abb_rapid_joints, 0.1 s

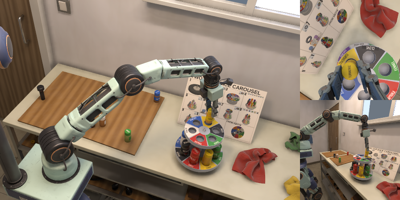R joints 40 50 -12 49 10 68 -4, 526 -510 296, 16 -17 -97, -72 -70 1, 33. Torso joints 407. Base. Camera -556 -506 1302, 70 19 -68, 32 -94 6
MoveAbsJ [40.4,50.0,-12.4,49.3,10.3,68.3,-4.4], vmax, fine, tool0;
g_MoveTo 32.6;
Set_torso [407.1];
Set_base [0.0,0.0,0.0];

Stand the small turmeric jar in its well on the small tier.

MoveAbsJ [40.2,49.8,-12.5,49.8,10.2,67.8,-4.3], vmax, fine, tool0;
g_MoveTo 25.2;
Set_base [-0.2,-0.2,0.0];
